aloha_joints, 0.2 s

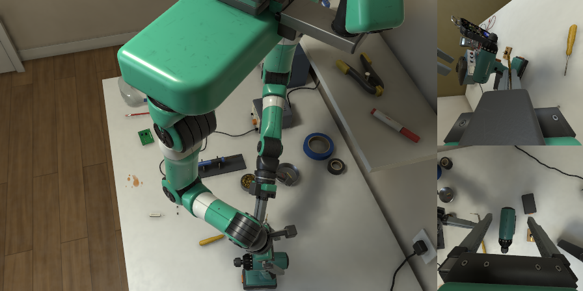R joints 12 -14 133 -156 105 -40, 242 -155 255, 27 34 -90, 62 -78 -11, 80. L joints -61 -25 95 15 -15 -72, 137 -80 153, 34 -75 -57, -71 19 -68, 5. Torso joints 605. Base. Camera 361 -586 1346, -34 47 -82, 81 58 0
[-1.064, -0.436, 1.658, 0.255, -0.261, -1.258, 0.06, 0.212, -0.248, 2.325, -2.727, 1.839, -0.696, 1.00, 0.605, 0.000, 0.000, 0.000]

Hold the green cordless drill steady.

[-1.272, -0.345, 1.583, 0.286, -0.220, -1.381, 0.01, 0.214, -0.248, 2.324, -2.725, 1.840, -0.697, 1.00, 0.605, 0.000, 0.000, 0.000]
